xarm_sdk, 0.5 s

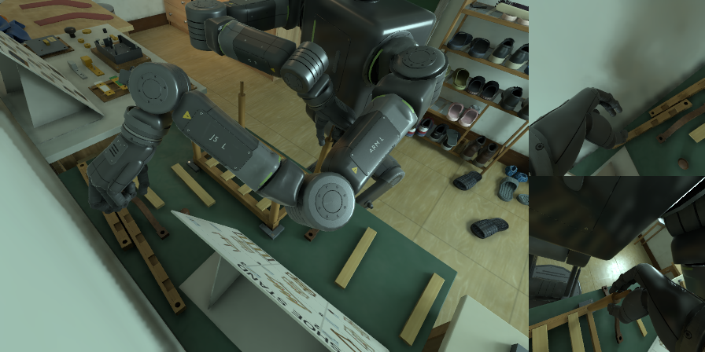R 144 167 194, 0 -1 -100, -92 40 -1, 15, tips 14 28 124, 24 58 126, 6 58 126, -10 42 59, -21 41 54. L 613 185 220, 0 0 -100, -96 -27 0, 35, tips 15 -22 125, 24 -71 125, 6 -72 125, -10 -41 67, -21 -39 59. Base. Camera 533 550 635, -32 -58 -75, -91 41 7
right.set_servo_cartesian([143.5, 166.7, 194.4, -179.7, -0.4, -113.3])
right.set_gripper_position(136)
right.move_thumb(14.4, 27.6, 124.3)
right.move_index(23.9, 57.8, 126.0)
right.move_middle(6.1, 58.1, 125.6)
right.move_ring(-9.8, 42.1, 59.1)
right.move_little(-21.4, 41.0, 53.6)
left.set_servo_cartesian([613.1, 184.8, 220.0, 180.0, -0.2, -74.4])
left.set_gripper_position(307)
left.move_thumb(15.1, -22.1, 124.6)
left.move_index(24.0, -71.4, 125.1)
left.move_middle(5.9, -72.1, 125.0)
left.move_ring(-10.2, -40.6, 66.6)
left.move_little(-21.2, -39.3, 59.3)
base.move(0.0, 0.0, 0.0)

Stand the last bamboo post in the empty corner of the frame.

right.set_servo_cartesian([144.9, 166.3, 182.4, -179.8, -0.5, -112.8])
right.set_gripper_position(8)
right.move_thumb(16.0, 35.3, 122.5)
right.move_index(22.7, 52.0, 124.2)
right.move_middle(6.0, 56.4, 124.8)
right.move_ring(-9.8, 42.2, 58.9)
right.move_little(-21.1, 41.1, 53.6)
left.set_servo_cartesian([613.1, 184.9, 219.9, 180.0, -0.1, -74.4])
left.move_thumb(14.4, -21.8, 124.5)
left.move_index(23.9, -71.8, 125.6)
left.move_middle(5.9, -72.1, 124.9)
left.move_ring(-10.2, -40.7, 66.6)
left.move_little(-21.7, -39.1, 59.2)
